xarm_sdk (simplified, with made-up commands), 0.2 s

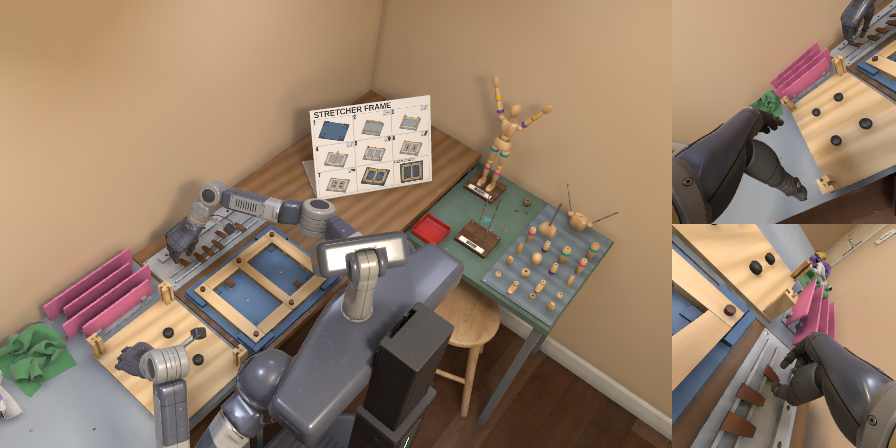R 659 -28 31, 18 0 -98, 1 100 0, 13, tips 15 27 125, 15 67 126, 7 43 74, -10 40 66, -21 39 59. L 348 322 203, 0 0 -100, -100 0 0, 96, tips 15 12 123, 21 -106 124, 4 -106 125, -13 -107 122, -28 -104 102. Base. Camera -335 659 1571, 37 -54 -76, -76 -64 9
right.set_servo_cartesian([659.3, -27.8, 31.1, -179.9, 10.4, 179.5])
right.set_gripper_position(117)
right.move_thumb(15.0, 27.1, 124.8)
right.move_index(14.6, 67.3, 125.5)
right.move_middle(6.6, 43.3, 74.0)
right.move_ring(-9.6, 40.1, 66.0)
right.move_little(-21.3, 39.2, 59.4)
left.set_servo_cartesian([347.6, 321.7, 202.6, 179.9, -0.1, -90.0])
left.set_gripper_position(850)
left.move_thumb(15.0, 12.0, 123.1)
left.move_index(21.1, -105.7, 124.2)
left.move_middle(4.0, -106.2, 125.3)
left.move_ring(-12.5, -106.9, 121.5)
left.move_little(-28.1, -104.4, 102.2)
base.move(0.0, 0.0, 0.0)

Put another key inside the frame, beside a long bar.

right.set_servo_cartesian([659.4, -26.5, 15.5, -179.5, 10.1, 178.7])
right.set_gripper_position(118)
right.move_thumb(14.9, 27.2, 124.8)
right.move_index(14.5, 67.1, 125.5)
right.move_middle(6.5, 43.2, 74.1)
right.move_ring(-9.6, 40.1, 66.1)
right.move_little(-20.9, 39.2, 58.9)
left.set_servo_cartesian([347.5, 321.5, 202.6, 179.8, -0.1, -90.0])
base.move(0.1, 0.0, 0.0)
